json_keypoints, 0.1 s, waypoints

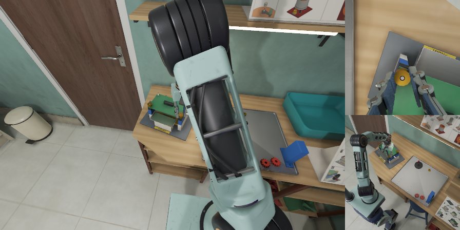R 492 172 156, 0 0 -100, -33 94 0, 25. Base. Camera -5 146 737, 63 9 -77, 14 -99 0
{"arm": {"points": [491.9, 171.3, 275.6, 499.8, 150.6, 155.5, 484.8, 193.1, 155.6]}, "base": [0.0, 0.0, 0.000]}

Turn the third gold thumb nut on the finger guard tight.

{"arm": {"points": [491.3, 170.9, 273.9, 498.4, 152.9, 153.8, 484.8, 189.8, 153.9]}, "base": [-0.4, 0.2, 0.000]}
